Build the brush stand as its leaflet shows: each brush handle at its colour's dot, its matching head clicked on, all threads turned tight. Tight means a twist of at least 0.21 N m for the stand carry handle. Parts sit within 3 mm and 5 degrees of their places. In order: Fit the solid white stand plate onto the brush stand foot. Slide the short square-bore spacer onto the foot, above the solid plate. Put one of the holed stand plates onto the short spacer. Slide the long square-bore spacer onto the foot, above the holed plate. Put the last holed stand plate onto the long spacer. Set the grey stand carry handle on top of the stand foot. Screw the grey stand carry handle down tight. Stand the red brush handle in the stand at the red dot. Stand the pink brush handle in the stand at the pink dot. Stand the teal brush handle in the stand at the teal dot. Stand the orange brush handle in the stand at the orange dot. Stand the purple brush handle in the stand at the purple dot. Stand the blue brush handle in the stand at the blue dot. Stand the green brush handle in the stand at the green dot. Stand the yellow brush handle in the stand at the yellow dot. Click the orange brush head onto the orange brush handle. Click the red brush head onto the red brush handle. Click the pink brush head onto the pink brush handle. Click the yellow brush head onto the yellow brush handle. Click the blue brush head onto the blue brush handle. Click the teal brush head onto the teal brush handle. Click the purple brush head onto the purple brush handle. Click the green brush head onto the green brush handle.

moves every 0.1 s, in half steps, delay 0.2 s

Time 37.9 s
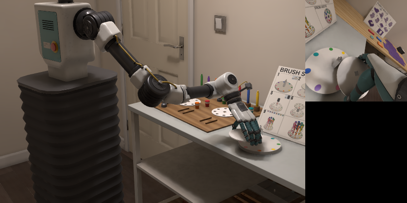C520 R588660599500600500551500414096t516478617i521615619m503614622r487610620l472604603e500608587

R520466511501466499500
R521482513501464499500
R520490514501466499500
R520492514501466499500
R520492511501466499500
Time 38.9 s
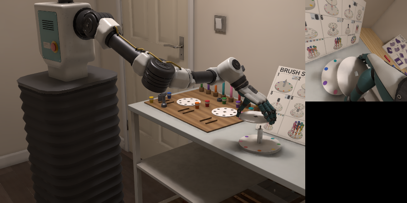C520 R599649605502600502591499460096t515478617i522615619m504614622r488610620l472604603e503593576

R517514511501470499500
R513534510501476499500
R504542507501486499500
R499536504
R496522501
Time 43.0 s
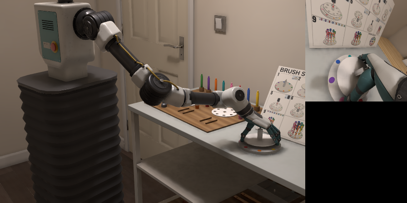C520 R604675608503600504599497486096t515477617i522615620m504613622r488609620l472604603e500612592

Rt503498498i500503498m500503498r500504498l500503498
Rt501496497i500505497m500505497r500505497l500504497
R497492500t498492494i500509492m500510492r500513491l499515488
R497468500500502500500t498495496i500506494m500507494r500509493
R499440501t499500500i500502498m500503497r500507495
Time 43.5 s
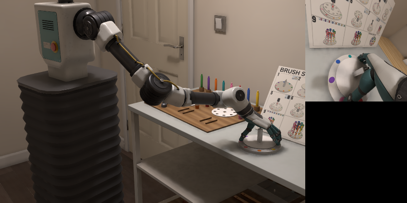C520 R604674608503600504599498486096t516471614i522621616m504619618r487616616l472607600e500611592

R499424501t501503502i499499501
R497424500i499498502
R497450500
hold
R497496503
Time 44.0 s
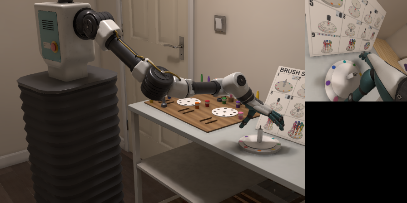C520 R604659607503600504599498485096t515472614i521622614m504623615r487623611l471616593e501602582

hold
hold
Rt500501501i501497502m500499501r500499501
Rt501506505i502493506m501495504r500476506l500495504
Rt502511507i502487508m502490507r500437495l503462514
Rt500514508i502486508m502486509r502425469l506430496
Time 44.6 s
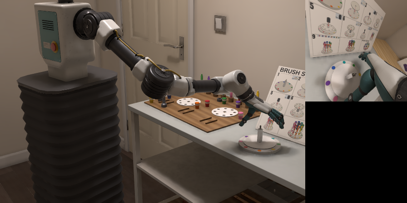C520 R604659607503600505599498485096t516473615i522620616m504621616r487617614l472615594e502602582

Rt501511505m502489507r503447452l506432465
Rt500506502r502478464l506463454
Rt499502501r501496481
Rm500499500l500500490
Rl500501497
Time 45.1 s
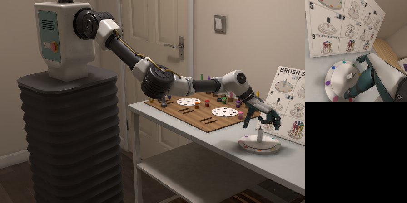C520 R604659607503600505599498485096t516488623i524606624m507607626r490540570l479539563e502602582

R499496504t499511502i500495501m500494500r500500498l500500498
R499496524500506500500t500517502i500488501m500488500
R497496548499516501500t500512501i500487501m500488500
R493498572497524500500t500508500i500489500m500489500
R486498588497530500500t500505500i500489500m500488500
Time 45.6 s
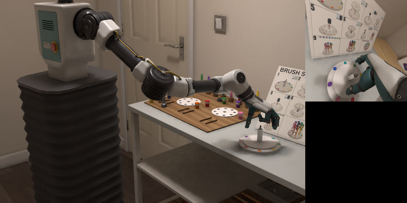C520 R604659612503600504598498480079t515501625i524594626m506596625r490540566l479539560e502606587

R473496589499532501500t500505500i500489500m500488500
R460496579497532503500t500507500i500489500m500488500
R446498568497532503500t500509500i500489500m500488500
R435498559499530501500t500509500i500495500m500495500
R433496547499526501500t500509500i500495500m500495500
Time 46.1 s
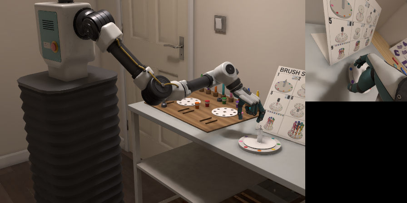C520 R596659634502600501588499452053t515510625i524578626m506578626r490540566l479539560e500620610

R443496534499520501500t500502499i500496499m500497499
R467498518499512501500t501517497i499488498m500488497r500500498l500500498
R487498504t500505499i500497499m500497499r501500500l501500500
Rt501519496i499493499m500492498r500500498l500500498
Rt499495501i501506501m500505502r500500501l500500501
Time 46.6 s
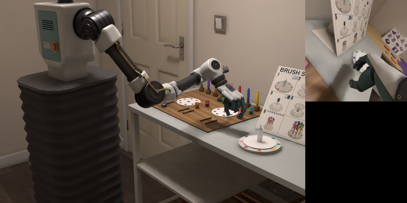C520 R585659642502600500579499438026t516526623i523567624m506568624r490540565l479539559e494625618

hold
hold
B502501504
Rm500501500 B507503516
B514506533
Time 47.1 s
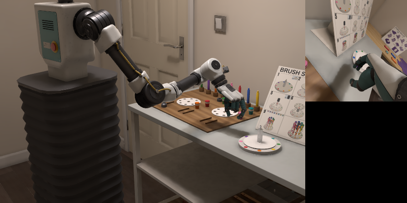C520 R585659643501600500579499439036t514522624i524573625m506572626r490540566l478539560e495625618

B520509548
B525511558
B528512564
B528512565
B525512560
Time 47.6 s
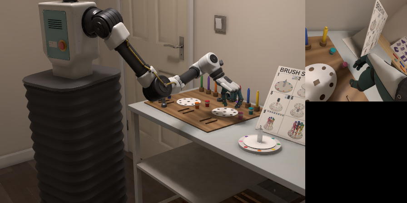C520 R588659687501600501589499455037t514521624i524573625m506573626r490540566l478539560e504625646

B521510551
B516507538
B509504522
hold
hold
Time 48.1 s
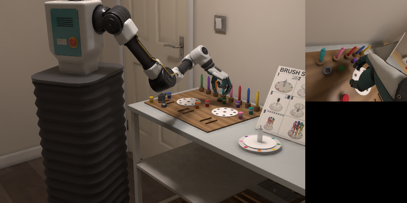C520 R584659727501600500596499470037t514521624i524573625m506573626r490540566l478539560e509625672

hold
hold
hold
hold
hold
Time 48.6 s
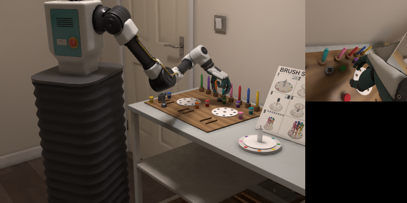C520 R584659726501600501596499470037t514521624i524573625m506573626r490540566l478539560e508625672

hold
hold
R497474500
R499452507500502500500
R504456538500510500500
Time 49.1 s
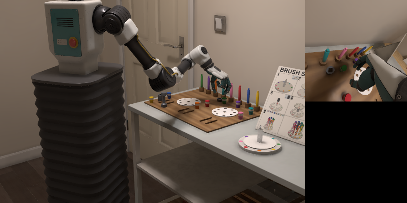C520 R584657727501600501595499470037t514521624i524573625m506573626r490540566l478539560e509625672

R508478568499520501500
R508510579499522501500
R506540574499520501500
R503562545500512500500
R500566517501506499500
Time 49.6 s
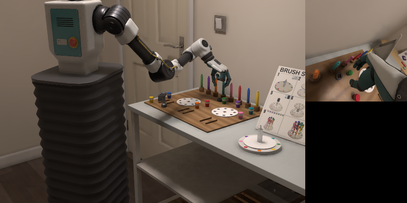C520 R587656742499600500590500456037t514521624i524573625m506573626r490540566l478539560e507618696

R499558501
R499540499
R496520499
hold
hold
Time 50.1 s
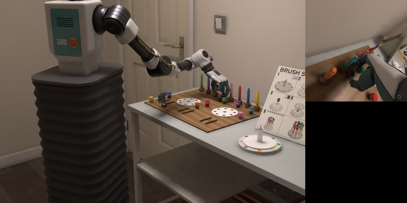C520 R587670745500600500589500454037t514521624i524573625m506573626r490540566l478539560e506617701

hold
hold
hold
R500494497
hold
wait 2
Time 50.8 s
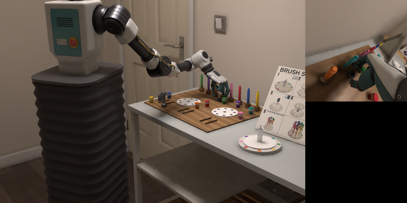C520 R587670745500600500589500454037t514521624i524573625m506573626r490540566l478539560e506617700

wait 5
R496506499
R497518500
R497520500500498500500
R499514499
R499508499
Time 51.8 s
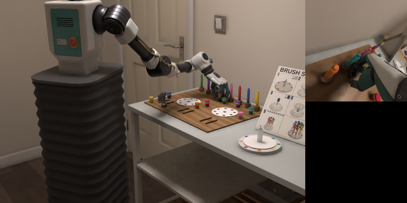C520 R587673745500600500589500454037t514521624i524573625m506573626r490540566l478539560e505617701

hold
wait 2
Rt501505500i500496500m500494500
hold
Ri500495500m500494500
Rt500504500i500495500m500494500
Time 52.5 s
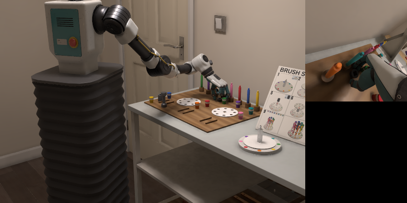C520 R587675745500600500589500454032t515523624i524571625m506570626r490540566l478539560e505617701

Rm500494500
Rt500499500i500495500m500499499
Ri500495500
R496492499t500502500i499500500m500498499
R496468499t501511498i499498499m500494499r500500499l501500499
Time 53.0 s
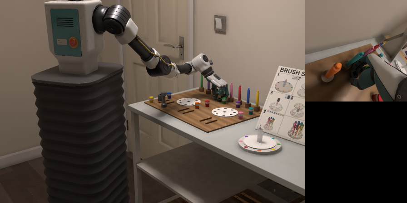C520 R587675745500600500589500454025t515524625i524565625m507565626r490540566l478539560e505617701

R497440497t501518496i499495498m499491498r500500497l501500497
R494414492499494499500i499493498
R489406483500486500500t501516496m499491497r500500497l501500497
R483424469500474500500t501517495i499492498m500490496r500500497l501500497
R479448459499466501500t501519494i499491497
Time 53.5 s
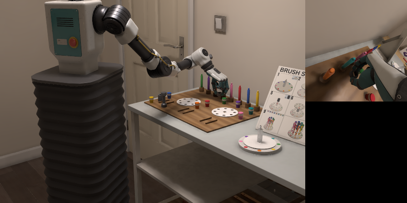C520 R587661744500600500590500457022t515527624i524564625m506564626r490540563l479539557e506619696

R475462458499464501500t501521493i499490497m500489495r500500497l500500498
R476464459500464500500t501522493m500488495r500500497l500500498
R477468463500468500500
R482472470500474500500r500501498l500501498
R487484484500484500500
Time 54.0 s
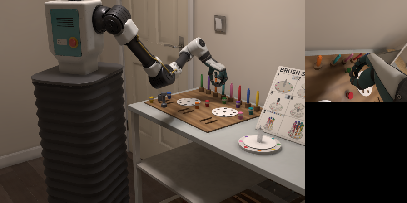C520 R581649733500600500599500487021t515527624i524564625m506563626r491540559l479539553e509624673

R496492496
R499496501t502522493r499501499l500501499
hold
hold
Rr500502499l500501499
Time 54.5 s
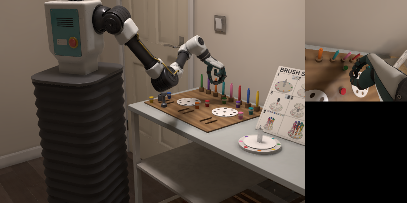C520 R579646730500600500600500497021t515527624i524564625m507563626r490541557l479541551e511624668

hold
R497498500
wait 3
B499499499
B497496496
B493491491
R500496497 B489486485
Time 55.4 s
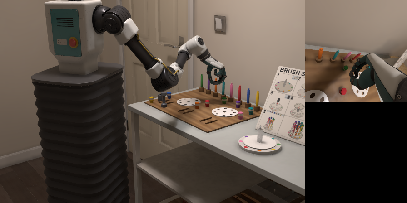C520 R579647730500600500600500496021t515527624i524564625m507563626r490543556l478542550e511624666

B486481481
B483477477
Rm499487494 B480473473
B477471470
B475469468
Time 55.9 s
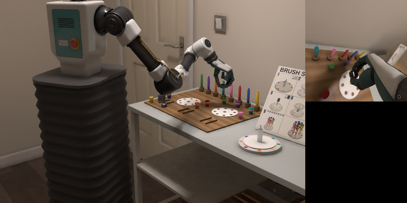C520 R588647708500600500599500490021t515527624i524564625m507563626r490543556l478542550e516624647

B474468467
B474467466
B474467466
B475467466
B476469467
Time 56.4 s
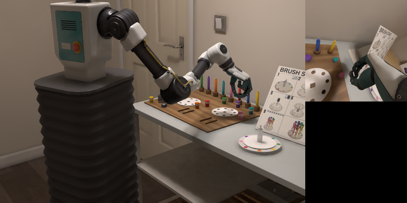C520 R600646666500600500597500477021t515527624i524564625m507563625r490543556l478542550e521624614

B477470469
B479473473
B481476476
B484480479
B488484483
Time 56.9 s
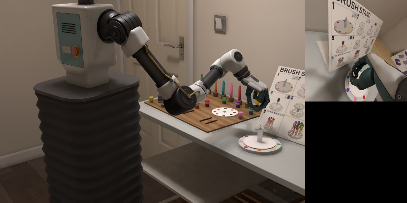C520 R607647626500600500594500466021t515527624i524564625m507563625r490543556l478542550e522624586

B491488488
B495493493
hold
hold
R496504501497494500500
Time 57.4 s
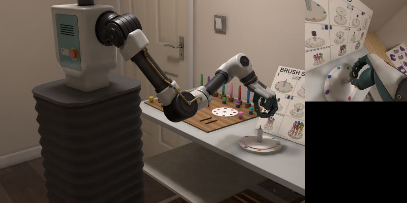C520 R607646609500600500592500461021t515527624i524564625m507563625r490543556l478542550e521624575

R490512496496486501500
R486518491494480500500t503522493
R483518491494480500500
R484518496496484501500
R490516499497490500500
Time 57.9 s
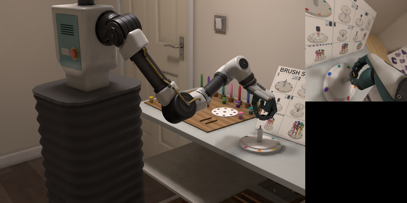C520 R606650609500600496596499472021t516527624i524564625m507563625r490543556l478542550e518625571

R494510500499494499500
R499502501500498500500
hold
hold
hold
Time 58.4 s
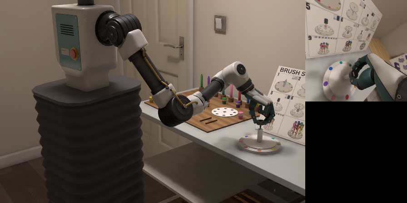C520 R604653608500600495598499479021t516527624i524564625m506563625r490543556l478542550e517625569

Rt501521493
R497496500
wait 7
Rt500521494
R499498499
R497502497
R496506496501500499500
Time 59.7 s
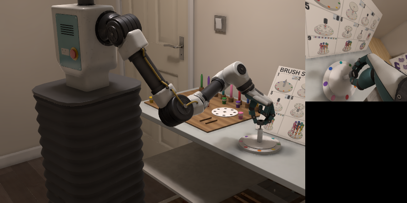C520 R604653608500600495598499478021t515527624i524563625m506563625r490543556l478542550e517625568

R497508497
R499508499
R499508501
R497506503
R499506501
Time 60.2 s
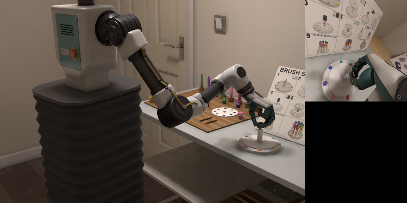C520 R604656607500600495598499478021t515526624i524563625m506563625r490543556l478542550e516625567

R497508500
R497508500
R499506501
R499504501
hold
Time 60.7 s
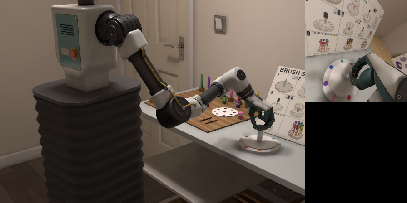C520 R604659607501600495598498478021t515526624i524563625m506563625r490543556l478542550e515626568

hold
hold
R497512500
R497530500
R496538501
R496540501
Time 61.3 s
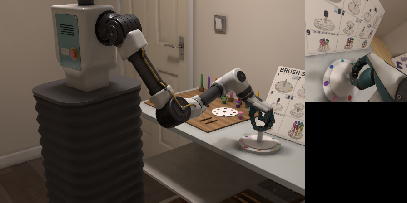C520 R604662607500600495598499478021t515527624i524563625m506563625r490543556l478542550e514627569

R497538500
R496530499
R494518500
hold
R497498500
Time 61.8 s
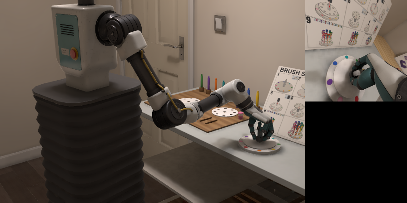C520 R604672607501600495598498478021t515527624i524563625m506563625r490543556l478542550e511629571

hold
Rt501516495i499494498m499490495
Rt500506499i499498500m500496499
Rt500499500i500501500m500501500
Rt500497500i500503500m500503500
Rt500495500i500505500m500505500
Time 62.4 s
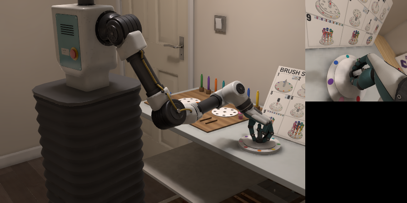C520 R604672607500600495598499478023t515526624i524564626m506564625r490543556l478542550e511629571

Rt500494500i500507500m500508500r500498504l500499503
R499492501t500497500m500506500r500499504
R499472501i500502500m500503500r500498507l501498506
R499450501t500501500l500499503
R499436501r500500504
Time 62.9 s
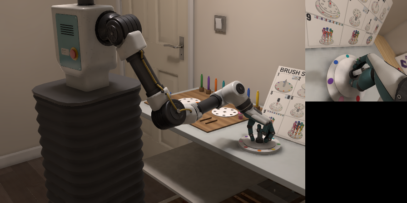C520 R603671607500600495598499478037t515520624i524572625m506572625r490542559l478541553e511629571

R499436501r500500502l500500502
R499458501r500500502
hold
R499496501r500500501l500500502
hold
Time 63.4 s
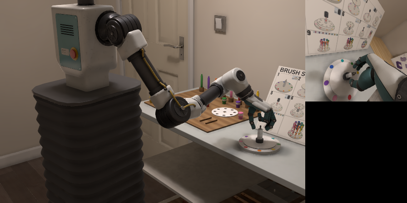C520 R604658607501600495598498478035t515521624i524572625m506572625r490541565l478540557e515626568

Ri499501500
Rt500497501i499505501m500496498l501500500
Rt499487502i497516502m499483487
Rt499475500i495527500m499473469
Rt500472498i493527497m500477460l500500501
Rt500479497i494518496m501489468
Rm501498480
